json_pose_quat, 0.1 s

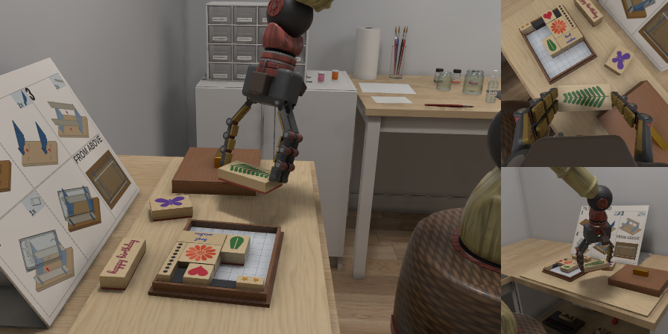R 471 -53 890, 20 31 -93, 85 -53 0, 106. Camera 388 786 1216, 9 -93 -36, -99 -11 1
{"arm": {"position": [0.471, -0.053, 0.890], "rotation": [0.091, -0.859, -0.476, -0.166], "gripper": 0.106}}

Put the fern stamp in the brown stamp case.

{"arm": {"position": [0.484, -0.013, 0.890], "rotation": [0.109, -0.814, -0.548, -0.159], "gripper": 0.097}}
